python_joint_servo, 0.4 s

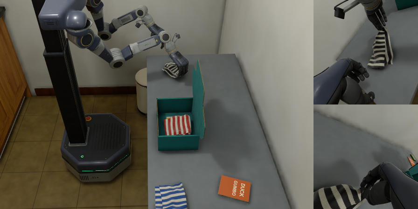R joints -41 43 27 65 -48 -80 52, 599 -63 878, 0 0 -100, 80 -60 0, 0, tips 16 44 122, 21 56 125, 4 54 124, -12 51 122, -28 53 109. L joints 56 22 -57 108 34 -81 -18, 473 180 906, 4 -2 -100, -87 50 -5, 36, tips 15 -21 124, 21 -73 125, 4 -72 125, -12 -73 122, -28 -75 109. Torso joints 610. Base. Camera 399 -1558 2044, 3 72 -69, 100 -4 0
right.servo_j([-0.709, 0.747, 0.471, 1.129, -0.831, -1.401, 0.905])
right.gripper.move(0.000)
right.move_thumb(0.016, 0.044, 0.122)
right.move_index(0.021, 0.056, 0.125)
right.move_middle(0.004, 0.054, 0.124)
right.move_ring(-0.012, 0.051, 0.122)
right.move_little(-0.028, 0.053, 0.109)
left.servo_j([0.971, 0.376, -0.988, 1.891, 0.587, -1.419, -0.316])
left.gripper.move(0.036)
left.move_thumb(0.015, -0.021, 0.124)
left.move_index(0.021, -0.073, 0.125)
left.move_middle(0.004, -0.072, 0.125)
left.move_ring(-0.012, -0.073, 0.122)
left.move_little(-0.028, -0.075, 0.109)
torso.move(0.610)
base.move(0.000, 0.000, 0.000)

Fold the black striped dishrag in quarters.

right.servo_j([-0.648, 0.685, 0.480, 1.181, -0.710, -1.290, 0.689])
right.move_thumb(0.017, 0.051, 0.120)
right.move_index(0.021, 0.049, 0.122)
right.move_middle(0.004, 0.053, 0.123)
right.move_ring(-0.012, 0.052, 0.122)
right.move_little(-0.028, 0.054, 0.109)
left.servo_j([0.882, 0.345, -1.027, 1.894, 0.428, -1.373, -0.141])
left.gripper.move(0.037)
left.move_ring(-0.013, -0.074, 0.122)
